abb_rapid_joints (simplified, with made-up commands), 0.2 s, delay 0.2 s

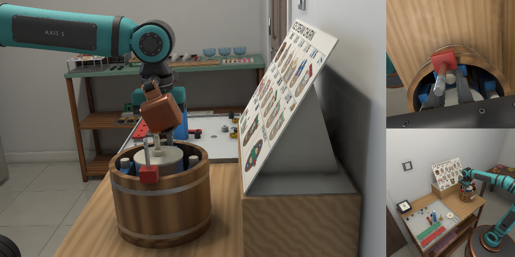R joints -19 -10 110 0 80 92, 524 158 961, 0 0 -100, 96 28 0, 19. Camera 930 -628 1284, -37 87 -32, 93 37 -7
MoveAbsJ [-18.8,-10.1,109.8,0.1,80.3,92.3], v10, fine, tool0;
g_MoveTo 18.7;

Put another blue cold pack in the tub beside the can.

MoveAbsJ [-18.8,-10.0,111.3,0.1,78.7,92.3], v30, fine, tool0;
g_MoveTo 0.0;
